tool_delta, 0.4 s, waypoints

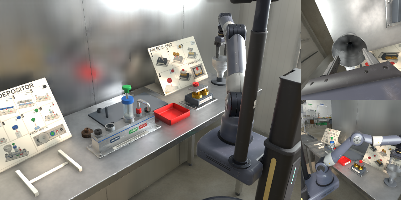R 439 555 1724, 0 100 0, -75 0 -66, 74. Base. Camera 1647, -1 45 89, 100 2 0

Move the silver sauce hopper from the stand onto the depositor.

R499496530501501500500 B500500500
